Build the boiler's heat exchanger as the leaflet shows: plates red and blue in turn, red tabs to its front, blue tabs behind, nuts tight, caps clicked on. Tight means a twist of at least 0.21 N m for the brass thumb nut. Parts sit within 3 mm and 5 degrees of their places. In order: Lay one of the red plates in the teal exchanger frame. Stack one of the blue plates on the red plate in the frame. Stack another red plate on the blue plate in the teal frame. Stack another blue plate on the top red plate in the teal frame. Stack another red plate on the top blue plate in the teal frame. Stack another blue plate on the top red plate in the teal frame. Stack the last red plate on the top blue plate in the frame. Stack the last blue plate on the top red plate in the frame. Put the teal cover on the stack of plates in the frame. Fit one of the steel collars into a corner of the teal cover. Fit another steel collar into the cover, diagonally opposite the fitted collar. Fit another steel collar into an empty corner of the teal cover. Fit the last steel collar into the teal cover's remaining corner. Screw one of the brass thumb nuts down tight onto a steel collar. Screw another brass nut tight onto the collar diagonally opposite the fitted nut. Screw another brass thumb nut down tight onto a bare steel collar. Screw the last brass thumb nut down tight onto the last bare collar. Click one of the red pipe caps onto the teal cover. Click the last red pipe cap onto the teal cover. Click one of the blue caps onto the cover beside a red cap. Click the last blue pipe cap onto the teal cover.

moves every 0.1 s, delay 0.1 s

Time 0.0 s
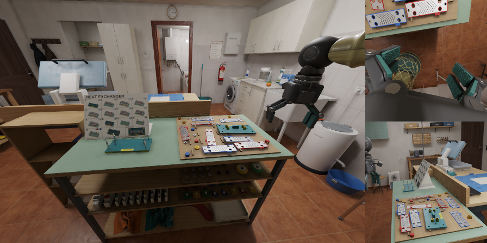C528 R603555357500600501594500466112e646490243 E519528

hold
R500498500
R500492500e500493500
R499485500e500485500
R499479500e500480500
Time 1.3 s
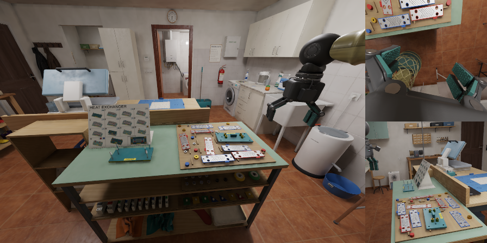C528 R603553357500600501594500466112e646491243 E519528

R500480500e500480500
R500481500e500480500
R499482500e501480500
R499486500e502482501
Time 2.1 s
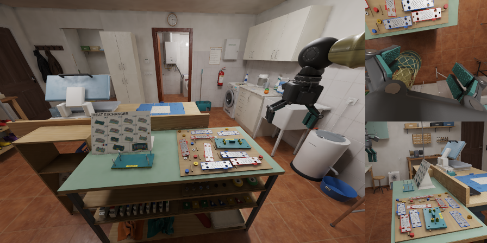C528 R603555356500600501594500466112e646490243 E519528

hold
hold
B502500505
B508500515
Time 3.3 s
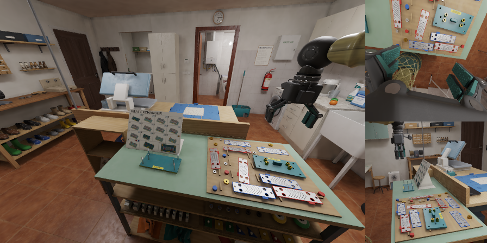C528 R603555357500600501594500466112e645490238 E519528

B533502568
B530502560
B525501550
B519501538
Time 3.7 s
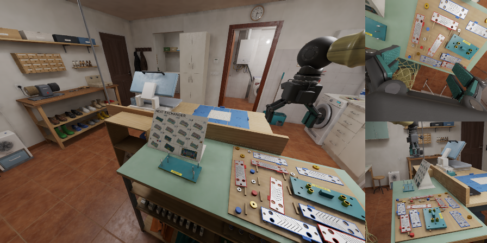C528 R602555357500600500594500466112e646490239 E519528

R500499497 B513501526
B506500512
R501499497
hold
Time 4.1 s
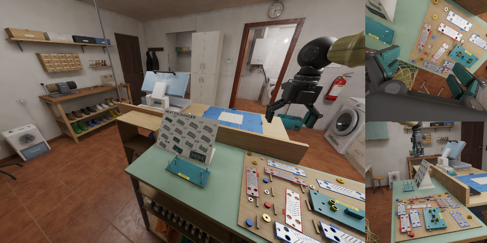C528 R603555357500600500594500466112e646490243 E519528

hold
hold
hold
hold
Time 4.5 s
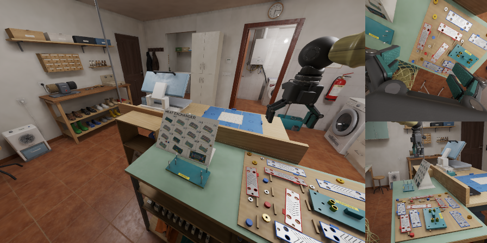C528 R603555356500600501594500466112e646490243 E519528

hold
hold
E499500
E486506
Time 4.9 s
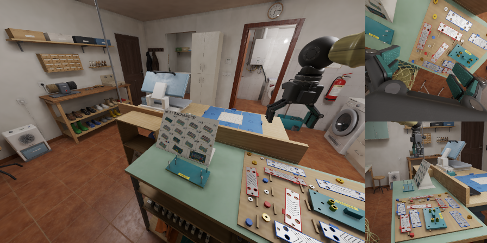C528 R603555356500600501594500466112e646490243 E519528

E459519
E425534
E397546
E385552
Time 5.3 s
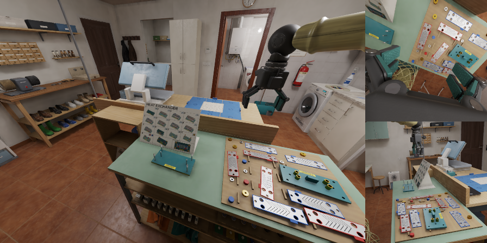C533 R576553375500600501599500486112e640488272 E508533

E393548
E419537
hold
hold
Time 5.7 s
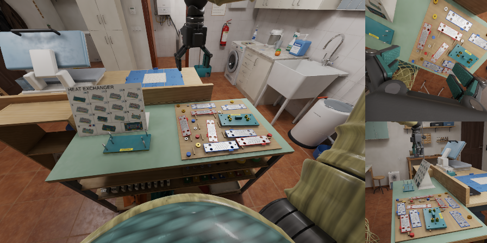C544 R508549394499600501596500529112e610484328 E483544

hold
hold
hold
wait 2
R499504499500496500500
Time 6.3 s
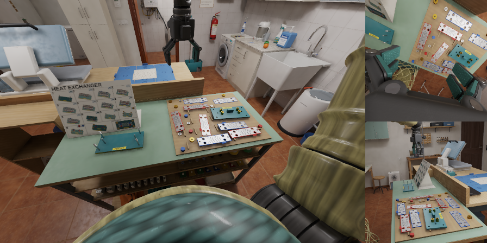C546 R502549394499600501595500533112e606484333 E481546

R499508499500490500496
R499515499500483500500
R498521499500477500495
R498525499500472500500e506519516
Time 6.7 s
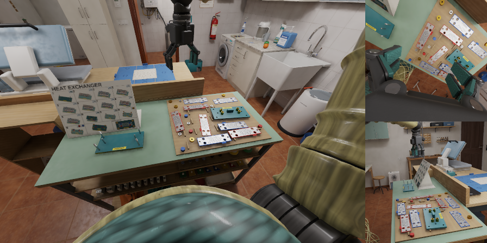C545 R501554394499600500586500550106e607486335 E481546

R497527499500469500497e506522518
R497528498500467500500e505521517
R498528498500467499496e504520516
R498528498500468499500e504520515
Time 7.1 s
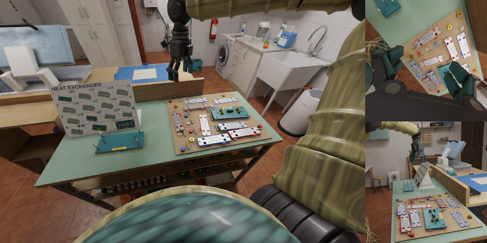C546 R500566393500600500553500585099e609495342 E481546

R497529498500468500497e504520514
R497529498500468500500e503519514
R497528498500468500497e502519513
R498528499499468500500e502519513
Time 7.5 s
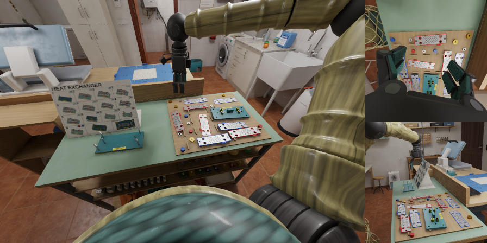C546 R499579393501600501506499600092e610504349 E481546

R498528498499467500496e502520513
R497528498500468500500e501519512
R497529498500468500497e500518511
R497528498500467500500e500518511
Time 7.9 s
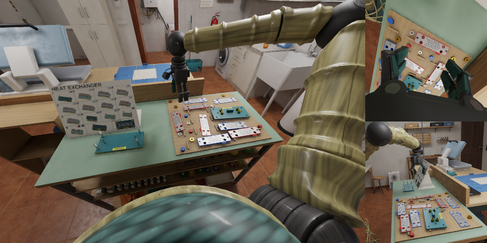C546 R498592392501600500457500590084e611512354 E481546

R498527499500467500497e500519511
R498528499499468500500e499517510
R498529498499468500496e498518510
R497529498500468500500e498518510
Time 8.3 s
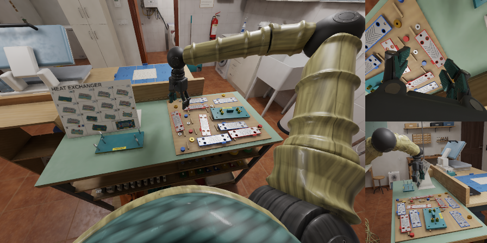C546 R497604391501600500419501558077e610520359 E481546

R497528498500468500497e498518510
R498527498499468500500e497517509
R498528498499468500500e496518509
R497526499500470500497e497516508
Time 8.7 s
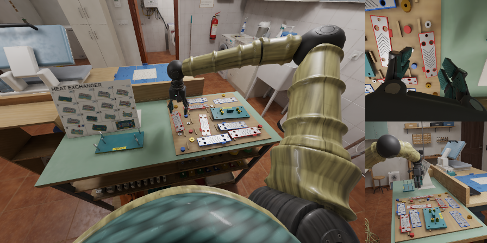C546 R496617391502600500401502512073e609528364 E481546

R497522499500474500496e496513507
R499516498500481500500
R499510498500488500500
R499505499500494500500
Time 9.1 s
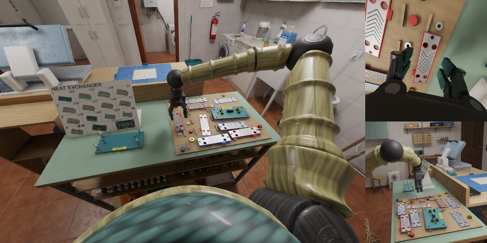C546 R496626390502600500403502477069e608533367 E481546

hold
hold
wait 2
R500506497
R500513494
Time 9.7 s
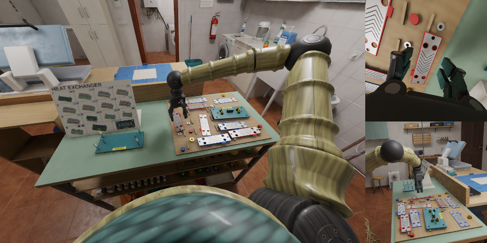C546 R495627390502600500403502474069e607534367 E481546

R500522492500501500500e498509504
R500528493e497513506
R500526495e496513506
R500519498
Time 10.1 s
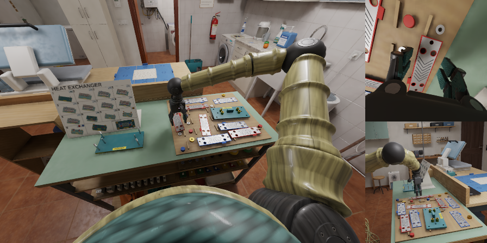C546 R495636387502600500403502475069e606537369 E481546

R500513499
R500508500
R500504500
hold
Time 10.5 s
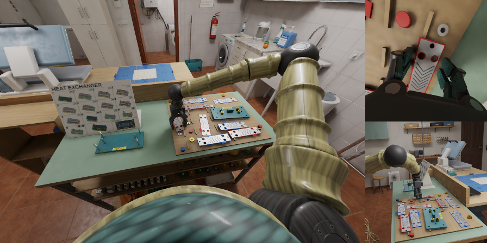C546 R496642387502600500403502475069e606540370 E481546

R499500499
R499500499500500500477
hold
hold
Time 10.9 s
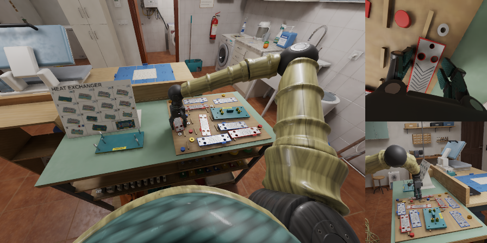C546 R496643387502600500403502475068e605540370 E481546

hold
hold
hold
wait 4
R499492500
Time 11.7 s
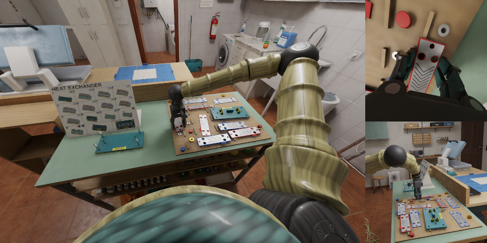C546 R496643387502600500403502475055e605540370 E481546

R499481499
R497464499500501500500e504486493
R493453497501504500500e503481492
R479453493502512500500e487475497
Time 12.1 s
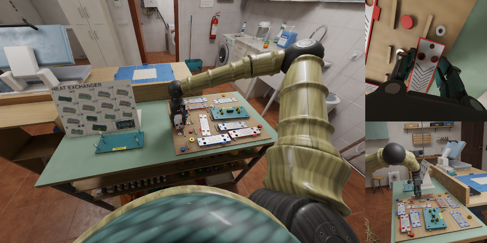C546 R495634386502600500403502476055e607536368 E481546

R462462488502521500500e469471503
R449478485503528501500e453474508
R443491483504532502500e445478510
R443498482504534503500e441481509
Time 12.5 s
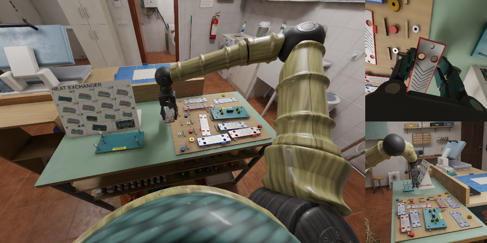C546 R481618382501600503400501505055e595525369 E481546

R443500482504534503500e440482506
R443500482504533504500e439483502
R442500482504533505500e439484499
R443500482503533505500e439485496
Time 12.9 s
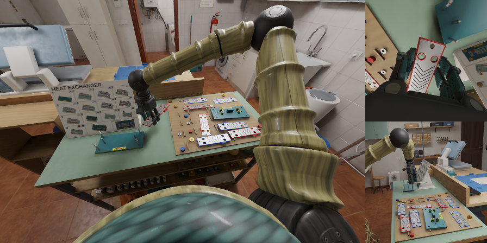C546 R455618374501600508416496554055e568517371 E481546

R443500482503533505500e439486493
R443499483504532505500e440487489
R446500484504531506500e443490487
R454506486503526506500e451495488
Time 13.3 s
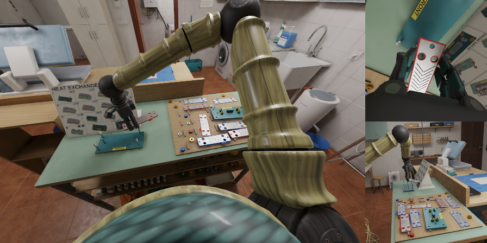C546 R430618366500599513453489587055e540511368 E481546

R465512489502520505500e460499491
R479517494501513503500e473504496
R490517498500506502500
R497511499500502501500
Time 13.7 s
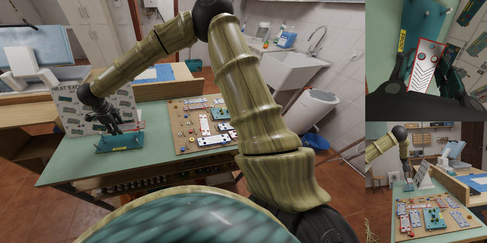C545 R414623361498599516483484597055e522510364 E481546

R500502500
hold
hold
R492501495
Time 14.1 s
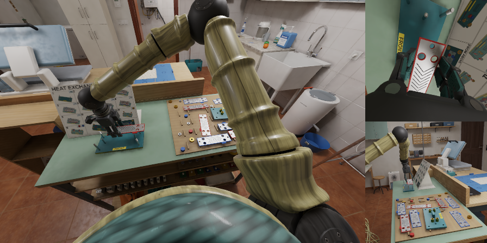C545 R414625361497599516485484598055e520511365 E481546

R484502489
R477503484e476505494
R474504483500499499500e474507494
R482511488e478508496
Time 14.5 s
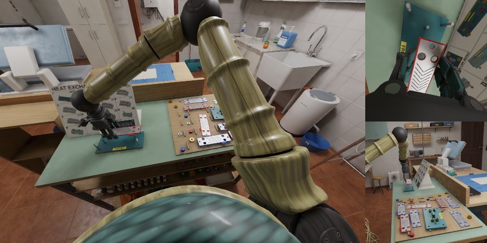C545 R407626357498599516485484598055e514512363 E481546

R491518494e486510500
R497518498
R499514500497500500500
R500515500492500499500
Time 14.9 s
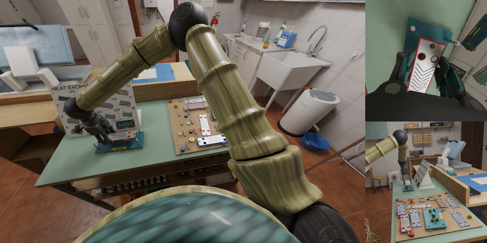C546 R402632353498599516484484597055e506516362 E481546

R500519501489500499500
R501518501491500499500e504528515
R500513500494500499500e503520510
R500506500
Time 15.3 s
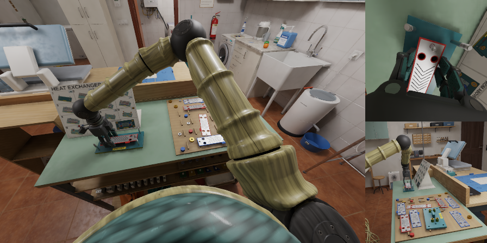C546 R402640353500600503485497599055e508526367 E481546

hold
hold
R500501500500500499510
hold
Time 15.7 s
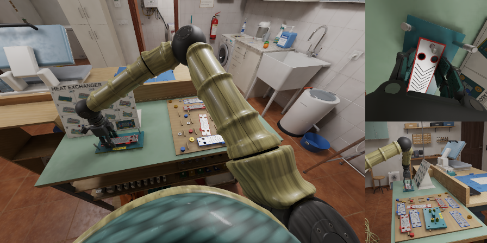C545 R402641354500600500485500599055e508528369 E481546

hold
hold
R500494500
R500485500
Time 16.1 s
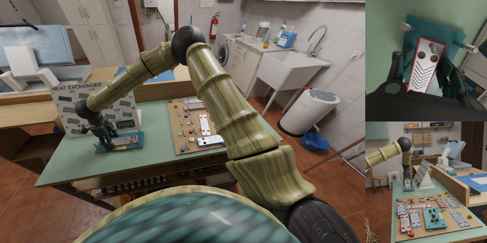C546 R402642354501600500485500599065e508528369 E481546

R502472500500501500500e510486498
R506459499500503500500e516479497
R517454500500510500500e525470495
R535460500500521500500e538464494
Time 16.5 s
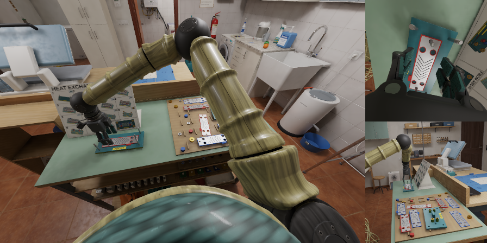C546 R403630354501600500487500599065e512522367 E481546

R548473501500529500500e545465494
R555487502500533500500e546469493
R556497502500535500500e545473492
R556500501500535499500e543475491
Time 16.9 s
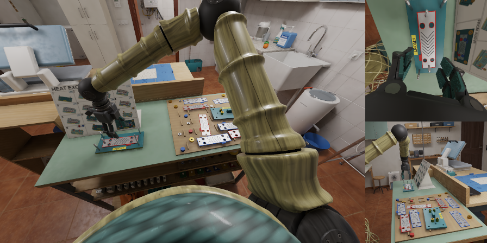C546 R422618355500600501526499596065e530507365 E481546

R557500501499535499500e542476489
R557500501500535499500e542477486
R557501501500534499500e542478484
R556501501500534499500e541479483
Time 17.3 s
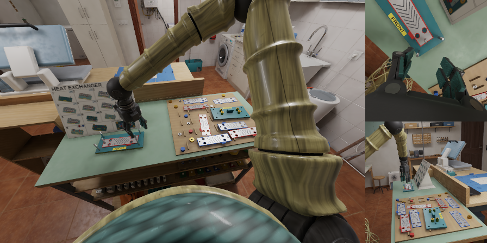C546 R447617355500600500572500570065e549496360 E481546

R556500501500535499503e540479480
R556500501500535499500e540480478
R556500502500535499500e540482477
R556500502500534499500e539483475
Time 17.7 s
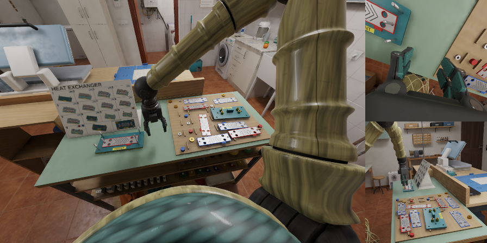C546 R471617356500600500597500524068e568487351 E481546

R556500501500534499500e538483473
R556500501500534499500e537485472
R556500501500535499500e535486471
R556500502500535499500e534487469
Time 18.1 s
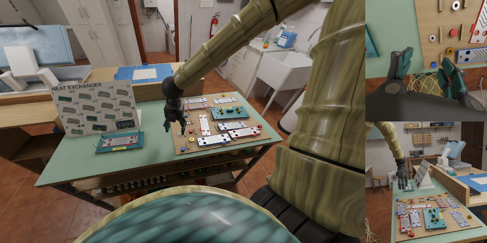C546 R496617357500600500596500472068e586480339 E481546

R556500502500534499500e532488467
R556500501500534498500e530489466
R555500501500534498500e527489466
R555500502501534498500e523489465
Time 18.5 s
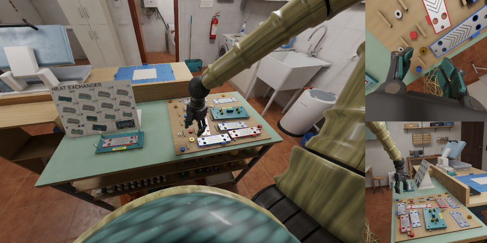C546 R521617358499600499569500428068e602476325 E481546

R550503502501532498500e516490470
R542509501500527499500
R530514502500519499500
R517518502500510498500
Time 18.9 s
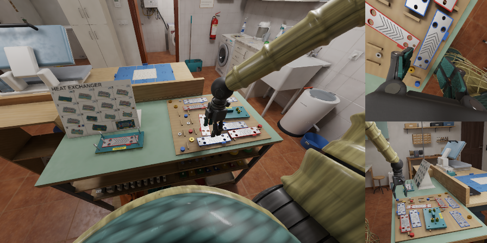C545 R543619358499600500529500404068e611473313 E481546

R507514501500504498500
R501507500
Re500500502
hold
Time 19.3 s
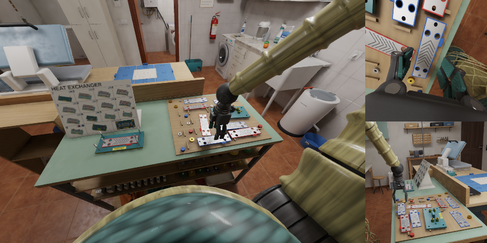C546 R548625358500600499519499402068e607472315 E481546

hold
R500510500
R501521500501500501500
R501529501e480506525
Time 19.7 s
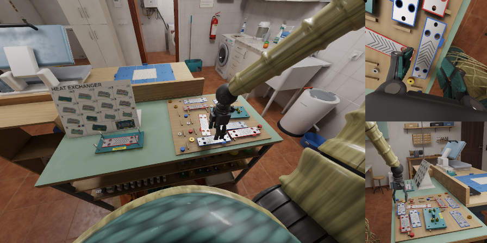C545 R547627359500600500519500402068e606473317 E481546

R500530500e477507528
R500523499e480506522
R500513499e486503513
R500505499e493501506
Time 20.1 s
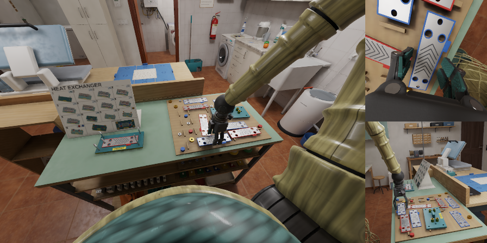C546 R548639358500600500519500402068e597475327 E481546

R500501500e498500501
R499500500500501500500e500500499
R499500500500501500478
hold
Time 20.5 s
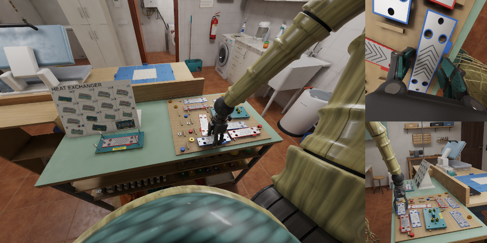C546 R548640358500600500519500402068e596476329 E481546

hold
hold
hold
hold
R500490500
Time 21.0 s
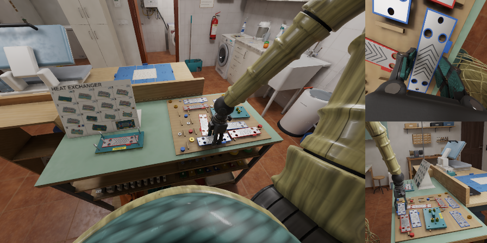C546 R548640359500600500518500402055e596476329 E481546

R500478500500499500500
R498463499500498500500e531493468
R492454498500495500500e535494463
R477458499500484500500e524499477
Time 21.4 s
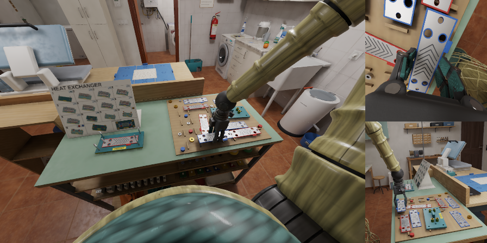C546 R548631359499600501520501402055e603473320 E481546

R462469500500474499500e509505499
R453484501499468499500
R451495501499466500500
R451500500500465501500e481512534
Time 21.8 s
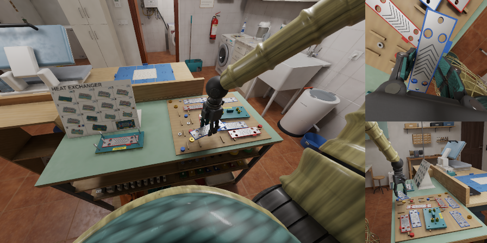C546 R533617358501600501552500414055e608474318 E481546

R451500499500465501500e481514534
R451500499499465501500e477514533
R450500499499465501500e474514532
R450500500500465501500e472514531
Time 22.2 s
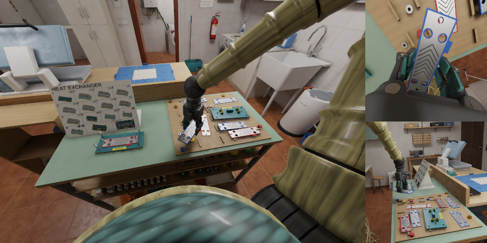C546 R512617358501600500588499452055e597478332 E481546

R450501499500465501500e470515529
R450501499500466501500e469516528
R450500500499466501500e468516527
R450500500499465501500e467517526
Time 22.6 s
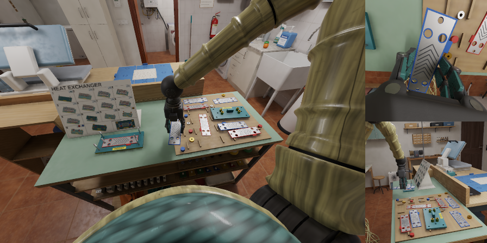C546 R490617358501600501600499503055e583484344 E481546

R450501499500465501500e466518525
R450501499500465501500e465519523
R450500500500465501500e464519521
R449500499500465501500e464521520
